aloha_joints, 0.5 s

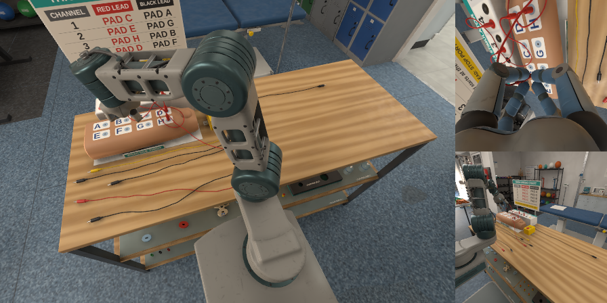R joints 2 -61 11 100 34 44 -91, 576 289 1039, 51 6 -86, -46 86 -21, 13, tips 0 -18 156, 14 0 155, 0 15 154, -18 0 156. Torso joints 566. Base. Head -18 56. Camera 7 141 1526, 53 -17 -83, -31 -95 0
[0.037, -1.065, 0.188, 1.748, 0.593, 0.765, -1.596, 0.08, 0.000, -0.018, 0.156, 0.014, 0.000, 0.155, 0.000, 0.015, 0.154, -0.018, 0.000, 0.156, 0.566, 0.000, 0.000, 0.000, -0.316, 0.974]

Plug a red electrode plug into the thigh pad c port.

[0.149, -1.073, 0.358, 1.746, 0.564, 0.521, -1.815, 0.07, 0.000, -0.015, 0.155, 0.013, 0.000, 0.155, 0.000, 0.015, 0.154, -0.014, 0.000, 0.154, 0.566, 0.000, 0.000, 0.000, -0.314, 0.974]
